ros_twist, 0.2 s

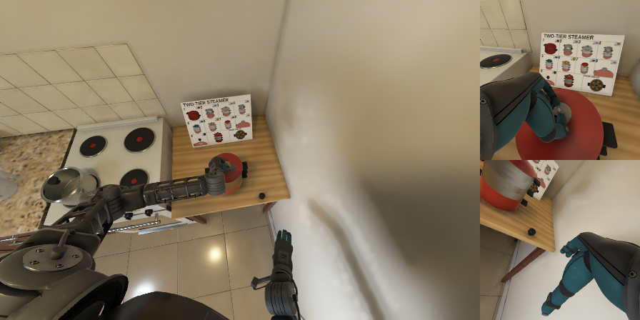R 267 -132 988, 16 -15 -98, 97 20 13, 96, tips 15 -12 123, 21 106 124, 4 106 125, -13 107 122. L 500 237 1015, 46 -23 -86, -42 -91 2, 9, tips 18 -29 107, 18 -62 108, 7 -45 63, -10 -43 56. Base. Head 25 63. Camera 217 27 1750, 41 19 -89, 43 -90 0

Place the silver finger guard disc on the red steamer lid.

right_twist: {linear: {x: 0.000, y: 0.000, z: 0.000}, angular: {x: 0.00, y: 0.00, z: 0.00}}
right_gripper: {position: 0.096}
right_thumb: {thumb_x: 0.000, thumb_y: 0.000, thumb_z: 0.000}
right_index: {index_x: 0.000, index_y: 0.000, index_z: 0.000}
right_middle: {middle_x: 0.000, middle_y: 0.000, middle_z: 0.000}
right_ring: {ring_x: 0.000, ring_y: 0.000, ring_z: 0.000}
left_twist: {linear: {x: 0.000, y: -0.002, z: 0.008}, angular: {x: 0.00, y: 0.00, z: 0.00}}
left_gripper: {position: 0.014}
left_thumb: {thumb_x: -0.002, thumb_y: 0.021, thumb_z: 0.005}
left_index: {index_x: -0.003, index_y: -0.024, index_z: 0.003}
left_middle: {middle_x: 0.000, middle_y: 0.000, middle_z: 0.006}
left_ring: {ring_x: 0.000, ring_y: 0.000, ring_z: 0.000}
cmd_vel: {linear: {x: 0.000, y: 0.000}, angular: {z: 0.00}}
head: {pan: 0.00, tilt: 0.00}
